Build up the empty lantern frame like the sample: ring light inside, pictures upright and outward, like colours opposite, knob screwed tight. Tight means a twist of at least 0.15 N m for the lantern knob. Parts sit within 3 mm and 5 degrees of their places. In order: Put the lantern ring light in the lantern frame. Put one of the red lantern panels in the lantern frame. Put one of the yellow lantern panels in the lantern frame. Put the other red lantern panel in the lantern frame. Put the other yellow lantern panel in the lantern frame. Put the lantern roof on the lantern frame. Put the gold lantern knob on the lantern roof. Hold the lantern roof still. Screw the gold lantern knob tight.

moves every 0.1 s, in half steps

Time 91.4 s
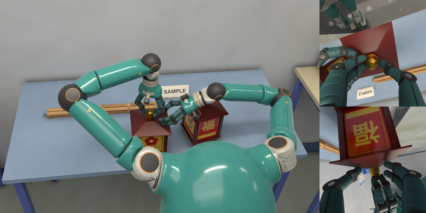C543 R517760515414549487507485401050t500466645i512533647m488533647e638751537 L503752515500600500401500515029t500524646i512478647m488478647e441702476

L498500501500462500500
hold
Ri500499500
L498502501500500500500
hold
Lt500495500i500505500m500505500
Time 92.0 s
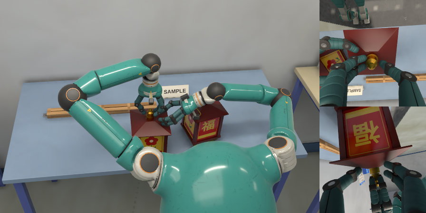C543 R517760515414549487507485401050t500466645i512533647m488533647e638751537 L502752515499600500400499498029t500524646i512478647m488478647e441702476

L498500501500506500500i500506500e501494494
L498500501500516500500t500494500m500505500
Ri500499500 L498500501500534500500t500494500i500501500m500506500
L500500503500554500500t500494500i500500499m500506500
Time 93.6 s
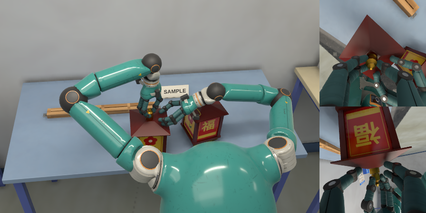C543 R517761516414549487506486401050t500466646i512533647m488533647e638751537 L503752515500600500581500559016t500516645i512482647m488484646e440709481

L500498500500614500500
L501500502500616500500
L501500502500616500500e498512507
L501500502499616498500
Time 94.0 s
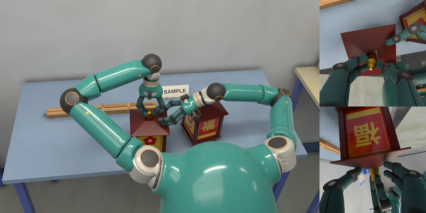C543 R517761516414549488506486401050t500466646i512532647m488533647e638751537 L503752515499600500598501478016t500516645i512482647m488484646e439712483

L503498500499616498500
Ri500501500 L501498502502616499500e499514508
L501500502502616499500
Rt500498500 L501500502500614500500e500514510
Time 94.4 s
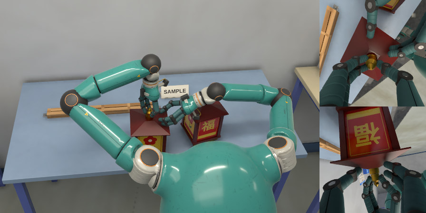C543 R517761516414549488506486401050t500466646i512533647m488533647e638751537 L502752515499600501547501412016t500516645i512482647m488484646e439716484

L503500503500614500500
L503500503500616500500e502516512
L504500502499616498500
L504500502499612498500e503516513
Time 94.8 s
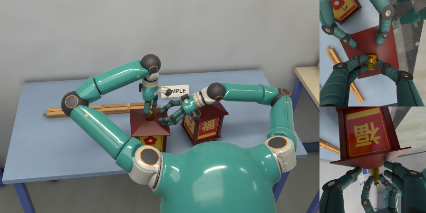C543 R517761516414549488506486401050t500466645i512533646m488533647e638751537 L502752515499600500465500406016t500516645i512482647m488484646e439720487

L504500502500594500500
L503500500500570500500
Rt500498501 L503500500500540500500
hold
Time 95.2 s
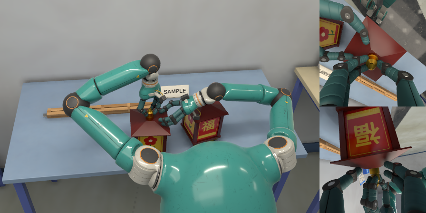C543 R517761516414549488506486401050t500466645i512533646m488533647e638751537 L502752515499600500423500436016t500516645i512483647m488485646e439722489

hold
hold
Rt500498501 L503498500499494498500t500493498i500506498m500505499
L501498502499484498500t500499500i500501500m500501500
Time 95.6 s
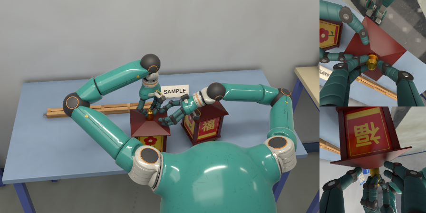C543 R517761516414549488506486401050t500466645i512533646m488533647e638751537 L502752515499600500423499436016t500517645i512483647m488485646e439722489

L501500502500464500500t500501500i500498500m500498500
L503500500500442500500t500502500i500497500m500497500e500482490
L503500500500414500500t500503500i500496500m500496500
L503500500502394499500t500502499i500496500m500496500
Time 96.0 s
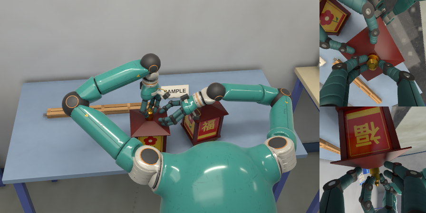C543 R517761516413549488506486401050t500466646i512533646m488533647e638751537 L502752515499600500456500410023t500521646i512480647m488482646e439720487

Ri500500501 L501500502502388499500t500502499
L500500500500386500500e497482487
L500500500500384500500
L501500502500384500500m500499500
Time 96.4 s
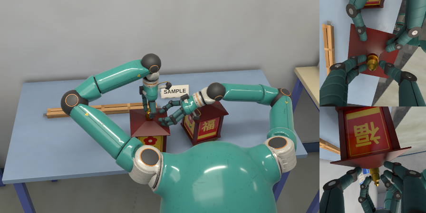C543 R517761516414549487507486401050t500466646i512533647m488533647e638751537 L503752515499600500537501407027t500523645i512477647m488479646e439716485

L501502502499386498500m500499500e498484488
L500502503499386498500t500501500m500498500
L500500503500384500500
L500500503500384500500e501482489
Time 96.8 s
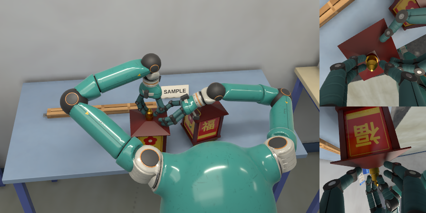C543 R517761515414549487507486401050t500466646i512533647m488533647e638751537 L503752516500600500594500467029t500523645i512477647m488478646e439713483

Ri500500499 L500500503500386500500
L498500501500386500500
L498500501500384500500
L498500501500384500500e500488490
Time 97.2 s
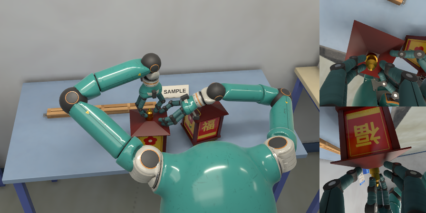C543 R517761516414549488506486401050t500466646i512533646m488533647e638751537 L503752516500600500587500549029t500524645i512477647m488477646e439710481

L497502503500386500500
Rt500498500 L497500503500386500500e501484489
L497500503500384500500
L498500501500384500500
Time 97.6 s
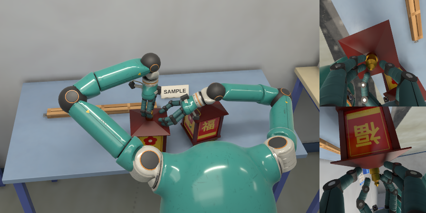C543 R517761516414549488506486401050t500466645i512533646m488533647e638751537 L502752516500600500520500598029t500524645i512477647m488477646e440707479

Ri500500501 L497502500500386500500
L497500500500386500500e503484487
L497500500500384500500
L498500501500384500500
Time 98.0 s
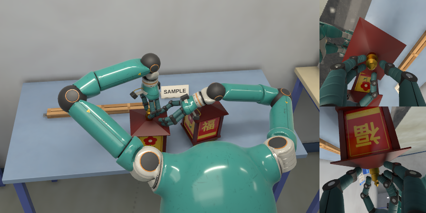C543 R517761515414549487507486401050t500466645i512532647m488533647e638751537 L502752516500600500439499580029t500524645i512477647m488477646e440704477

L498502501499386498500
Ri500501500 L497500500499388498500e505486491
Rt500498501 L499500498500406500500
L499500498500432500500
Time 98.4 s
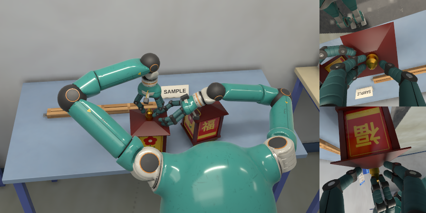C543 R517761516414549487507486401050t500466645i512533647m488533647e638751537 L502752516500600500401500513029t500524645i512477647m488477646e440702475

L498500501500462500500
hold
hold
L500502500
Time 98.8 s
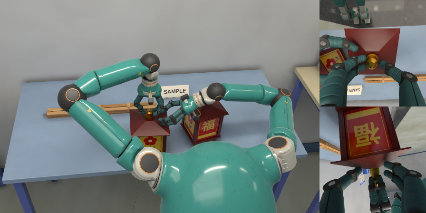C543 R517761516414549488506486401050t500466645i512533647m488533647e638751537 L502752516500600500400500496029t500524645i512477647m488477646e440702475

L500502500500502500500t500497500i500505499m500504500
L500500500500506500500t500496500i500506499
Ri500501501 L498500501500514500500m500504500
L498500501500534500500t500496500i500505500m500504500
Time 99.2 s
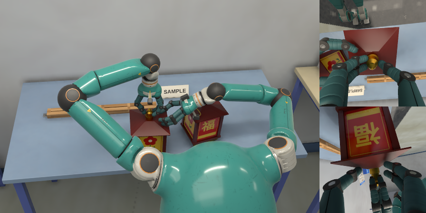C543 R517761516414549488506486401050t500466646i512533647m488533647e638751537 L502752516500600500400500504022t500520645i512482646m488481646e440702475

L500500503500556500500t500496500i500499500m500504500
Ri500502500 L500502503500582500500t500501500m500504500
L500502503500602500500m500504500e499506506
L500500500500612500500t500497499i500503499m500501499
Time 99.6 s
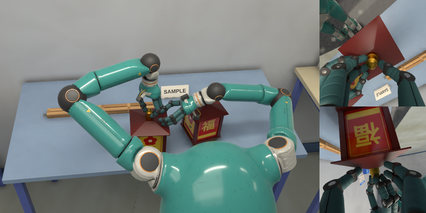C543 R517761516414549487506486401050t500466646i512533647m488533647e638751537 L502752516500600500423500563021t500520645i512480647m488484647e440704476

L500500500500614500500t500491497i500508498m500505498
L498502501500616500500t500485495i500512496m500509496
L500502503500616500500t500485494i500512496m500511496e498510507
L501500502500616500500t500487495
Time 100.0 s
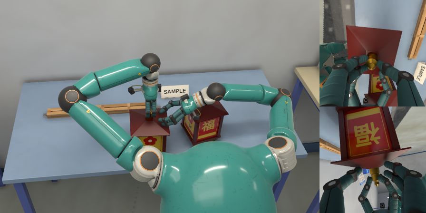C543 R517761516414549488506486401050t500466646i512534647m488533647e638751537 L503752516500600500497500600017t500517644i512482646m488484646e440706478

L501500502501614502500
Ri500500499 L498500501501614502500i500512496e499510508
Rt500498500i500499500 L500500500500616500500
L501500502500616500500
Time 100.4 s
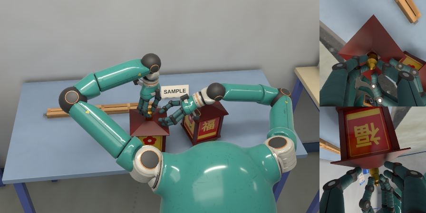C543 R517761516414549488506486401051t500466645i512534646m488533647e638751537 L503752516500600500573500568017t500517645i512482646m488485646e439709480

L501500502500616500500e499512508
L501500502500616500500
L503500500500616500500
L503500500500614500500e501510507
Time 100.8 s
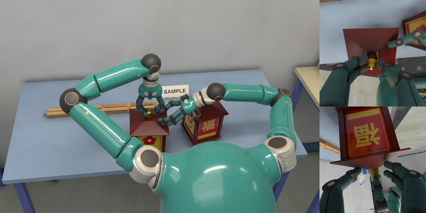C543 R517761516414549488506486401051t500465645i512533647m488533647e638751537 L502752515499600500599501489017t500517645i512482646m488484646e439712482

L501500502500614500500
Rt500499501 L501500502500616500500
L501502502499616498500e499514508
L501502502499616498500
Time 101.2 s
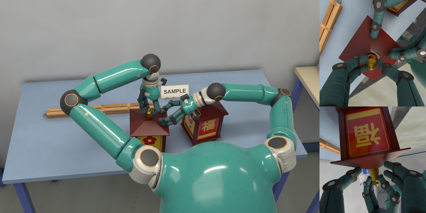C543 R517761516414549488506486401050t500466645i512533647m488533647e638751537 L502752515499600500558500418016t500517645i512482646m488484646e439715484

Rt500499501 L503500503502616499500
L503500503502616499500e502516512
L503502503500614500500
L503502503500614500500e500514510
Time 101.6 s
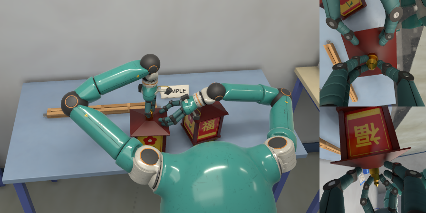C543 R517761516414549488506486401050t500466646i512533647m488533647e638751537 L502752515499600500477500403016t500517645i512483646m488485646e439719486

L503500503500612500500
L503500500500594500500
L503502500500570500500
L503500500500540500500
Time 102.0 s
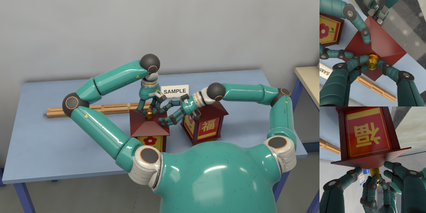C543 R517761516414549488506486401050t500466646i512533647m488533647e638751537 L501752515499600501425500434016t500518645i512483646m488485646e439722488

hold
hold
hold
L503500500499494498500t500493497i500505498m500505498
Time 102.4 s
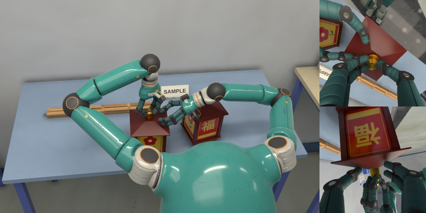C543 R517761516414549488506486401050t500466646i512533647m488533647e638751537 L502752515499600500423500436017t500518645i512483646m488485646e439722488

Rt500498500 L500500500499484498500t500501500i500501500m500501500
L500500500500464500500t500501500i500498500m500498500e498488491
L500500500500442500500t500502500i500497500m500497500
L502500499500416500500t500503500i500496500m500496500
